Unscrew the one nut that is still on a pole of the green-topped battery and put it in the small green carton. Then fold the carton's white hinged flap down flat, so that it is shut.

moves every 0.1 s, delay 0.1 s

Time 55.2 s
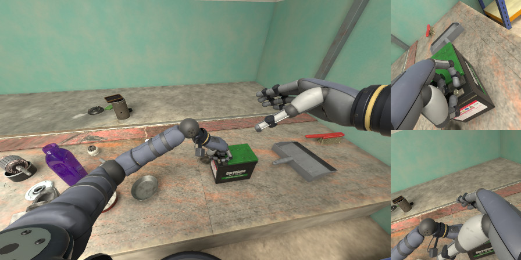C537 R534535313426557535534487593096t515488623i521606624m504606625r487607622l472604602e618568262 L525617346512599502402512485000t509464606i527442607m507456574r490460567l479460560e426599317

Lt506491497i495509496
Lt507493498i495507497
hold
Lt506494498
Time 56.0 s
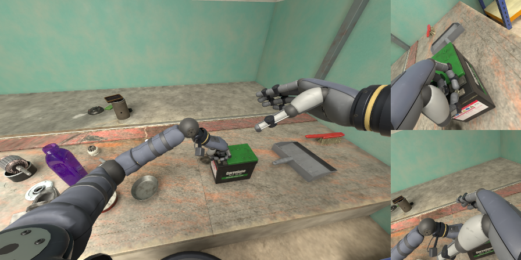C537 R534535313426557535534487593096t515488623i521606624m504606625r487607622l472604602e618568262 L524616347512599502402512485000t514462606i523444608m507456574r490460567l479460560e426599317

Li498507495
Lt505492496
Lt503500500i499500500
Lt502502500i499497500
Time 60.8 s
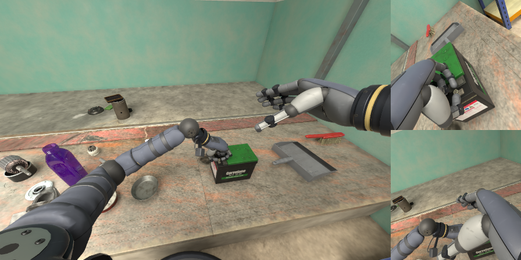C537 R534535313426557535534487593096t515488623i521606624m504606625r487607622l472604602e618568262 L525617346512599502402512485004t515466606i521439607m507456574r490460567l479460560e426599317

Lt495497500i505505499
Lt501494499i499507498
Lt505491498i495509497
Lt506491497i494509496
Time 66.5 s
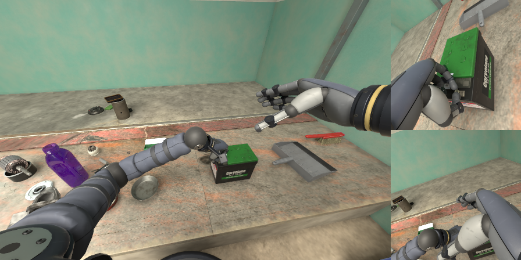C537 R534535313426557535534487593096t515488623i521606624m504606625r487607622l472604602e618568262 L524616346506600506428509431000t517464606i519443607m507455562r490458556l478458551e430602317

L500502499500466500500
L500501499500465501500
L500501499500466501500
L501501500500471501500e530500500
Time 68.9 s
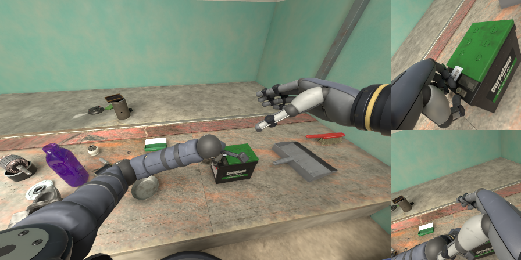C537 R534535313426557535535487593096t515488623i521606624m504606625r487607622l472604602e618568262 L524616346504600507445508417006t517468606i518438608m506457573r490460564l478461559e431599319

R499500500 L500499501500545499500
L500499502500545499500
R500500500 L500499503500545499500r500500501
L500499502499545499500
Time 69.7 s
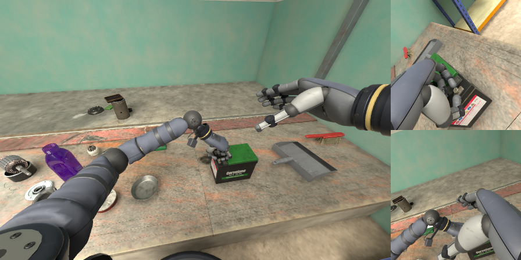C537 R534535313426557535534487593096t515488623i521606624m504606625r487607622l472604602e618568262 L524616346508600497405508529006t517468606i518438608m506457574r490460566l478461559e430590324

L502500499501546501500
L502500499502545501500
L501500499503545501500
L501500498503541501500t501496501i501506500e539473504
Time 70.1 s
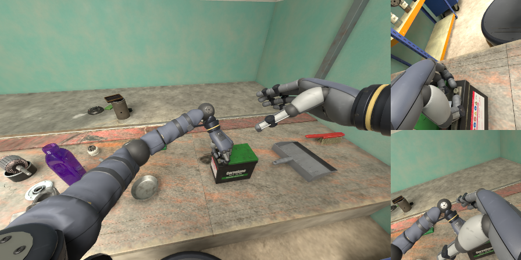C537 R534535313426557535535487593096t515488623i521606624m504606625r487607622l472604602e618568262 L525616346504600494453507588006t517468606i518438608m506457574r490460566l478461559e455581328

L501500498503532501500e528472504
L500499500502521501500e517480501
R499500500 L499500500501510501500t500498500
Li500501499
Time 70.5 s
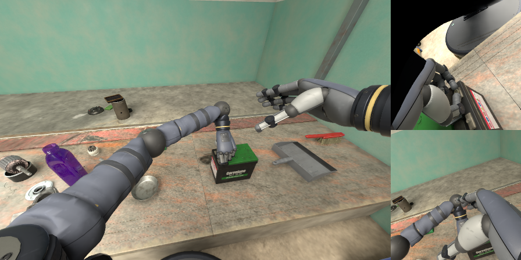C537 R534535313426557535534487593096t515488623i521606624m504606625r487607622l472604602e618568262 L525616345500600496494504600000t518465607i519443609m506457574r490460566l478461559e463573329

Lt500502499i500503498
Lt501499498i501505497m500500498r500500498l501499498
Lm500500497r500500497
L500500501500496500500t500497498i501506497m500500497r500500497l501500497e496496502
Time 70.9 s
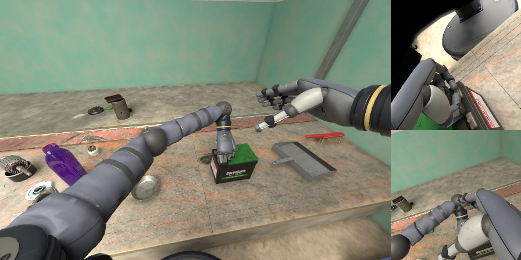C537 R534535313426557535534487593096t515488623i521606624m504606625r487607622l472604602e618568262 L525616345500600496494504600000t518464605i519443608m506456573r490460565l479461558e464573329

L500500502500489500500t500496498i501507497m500500497r500500497l500500498e487494503
L499500502499481499500m500500497r500500497l500500498
L499500502498472499500t500495498i501508496m500500497r500500497l500500498
L499501503498467499500m500500497r500500497l500499498e464508502
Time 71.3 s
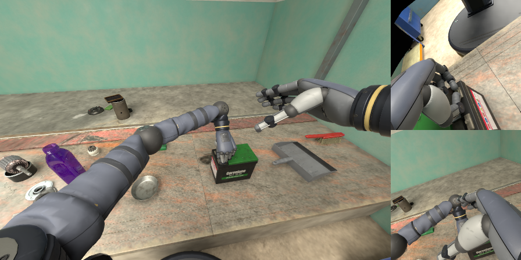C537 R534535313426557535534487593096t515488623i521606624m504606625r487607622l472604602e618568262 L525616345501600496474505596000t518464605i519444608m506456569r490460561l479460556e455574330

L499501502498466499500m500500497l500499498
L498501502498466499500m500500497r500499497l500499498e461515496
L498501502498465498500m500500497l500499498
L498501502499465499500l500499498
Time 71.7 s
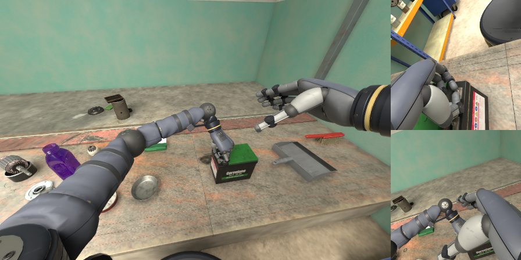C537 R534535313426557535534487593096t515488623i521606624m504606625r487607622l472604602e618568262 L525616346505600495430507571000t518464605i518444608m506456565r490459558l479459553e439579329

L498501501500466500500m500499498r499499499
L498501501500466500500
L498501501500465499500
L498501501500465499500i502509495r500499499
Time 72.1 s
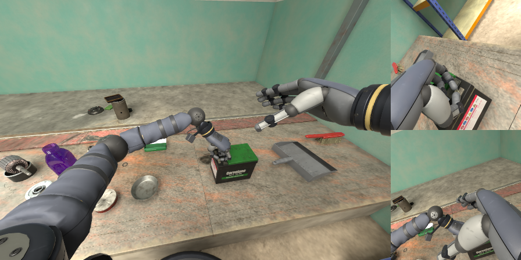C537 R534535313425557535534487593096t515488623i521606624m504606625r487607622l472604602e618568262 L525616346507600498404508527000t518464605i518444608m506455563r490458557l478458551e425579326

L498501500500466500500e479493495
L498501500500466500500
L498502500500466500500
L498501500500469499500
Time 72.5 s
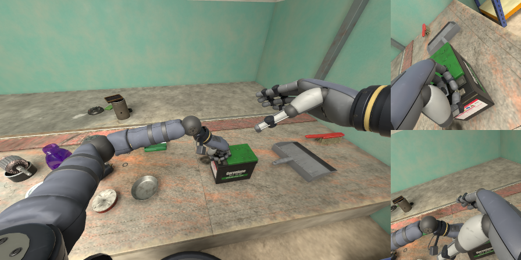C537 R534535313426557535534487593096t515488623i521606624m504606625r487607622l472604602e618568262 L524616346508600503403508476000t518464605i519444608m506455563r490458556l478458551e419578325

L499501500500474499500
L499501500500482500500
hold
hold
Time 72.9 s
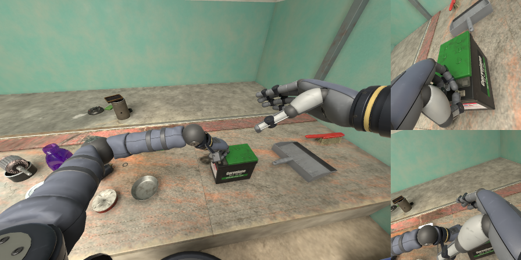C537 R534535313426557535534487593096t515488623i521606624m504606625r487607622l472604602e618568262 L524616346507600505416509446000t518464605i519444608m506455563r490458556l478458551e420580325

hold
Lt500497499i500505498
Lt500499500i500501500
Lt500501500i500499500
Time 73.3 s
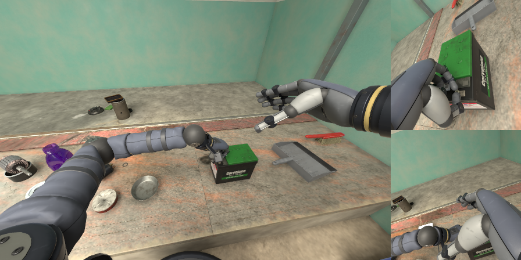C537 R534535313426557535534487593096t515488623i521606624m504606625r487607622l472604602e618568262 L524616346507600505416509446000t518464605i519444608m506455563r490458556l478458551e420580325

Lt500503500i500497500
Lt500505500i500496500
Lt500503500
Lt500501500i500496500m500500501r500500501l500500501
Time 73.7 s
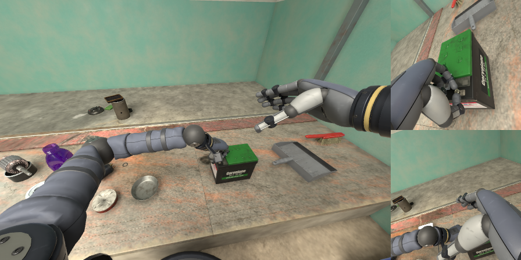C537 R534535313426557535534487593096t515488623i521606624m504606625r487607622l472604602e618568262 L524616346507600505416509446005t518468605i519441609m506455563r490458556l478458551e420580325

Lt500500501m500501505r500500503
L501500500500503500500i499498500m500502507r500501503l501502505
L501500500500510500500m500501507r500502507l500501503
L501499500500517500500i499500499m500500506l501503504
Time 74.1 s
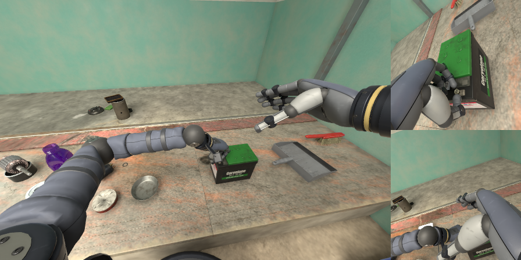C537 R534535313426557535534487593096t515488623i521606624m504606625r487607622l472604602e618568262 L524616346507600505414508449006t518468606i518437609m506457569r490459559l478460554e420579325

L501499500500521499500r500500504l501502503
L500500500499525500500r500500502l501501503
L499500500499532500500r500500502
L500500500500538500500m500500501
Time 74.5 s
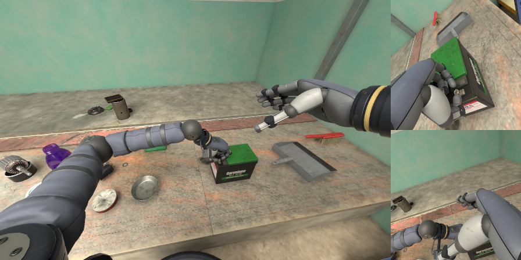C537 R534535313426557535534487593096t515488623i521606624m504606625r487607622l472604602e618568262 L524616346508600502403508476006t518468606i518437608m506457573r490460565l479462558e419578325

L501499501500541499500l500500501
L501499500500542499500
L501500499500543499500
L501500500501543500500
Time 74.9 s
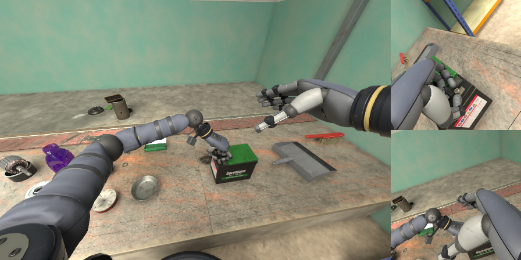C537 R534535313426557535535487593096t515488623i521606624m504606625r487607622l472604602e618568262 L525616346508600496410509543006t518468606i518437608m506457574r490460566l479462559e432579328

L502499500502542501500
L502500499502542502500e549485506
L501500498502542502500
L500499499503538501500t500495500i501505500
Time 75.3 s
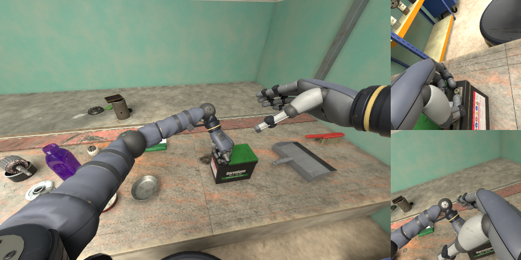C537 R534535313426557535534487593096t515488623i521606624m504606625r487607622l472604602e618568262 L525616346504600494447507585006t518468606i518437608m506457574r490460566l479462559e448576330

L500500499503531501500e531486498
L500500499502522501500i501505500e521485499
hold
L500500500500503500500t500503500i500501500
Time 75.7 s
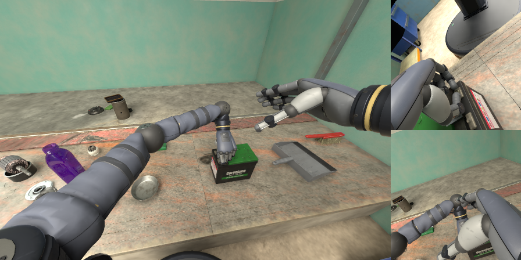C537 R534535313426557535534487593096t515488623i521606624m504606625r487607622l472604602e618568262 L525616345500600496494504600000t518464607i519442608m506457574r490460566l479462559e463569330

Lt500500498i500503498m500500499r500500499l500499499
Lm500500497r500500497l500499498
Lt500497498i500504498l501500498
Lt500497499i501504498m500500497r500500497l501500497
